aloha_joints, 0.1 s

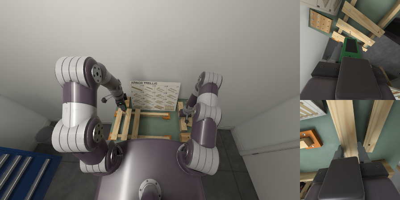R joints 17 72 -8 114 -13 1 -1, 397 -290 54, 0 0 -100, -4 -100 0, 44. L joints 1 14 32 106 0 28 -74, 402 195 260, 1 0 -100, -96 -29 -1, 46. Torso joints 861. Base. Camera 15 -1 905, 56 0 -83, 0 -100 0
[0.016, 0.241, 0.552, 1.844, -0.008, 0.492, -1.285, 0.49, 0.291, 1.264, -0.133, 1.995, -0.229, 0.012, -0.025, 0.47, 0.861, 0.000, 0.000, 0.000]

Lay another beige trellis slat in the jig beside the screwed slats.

[-0.048, 0.113, 0.596, 1.999, 0.000, 0.430, -1.228, 0.39, 0.291, 1.260, -0.128, 1.994, -0.236, 0.009, -0.018, 0.37, 0.861, 0.000, 0.000, 0.000]
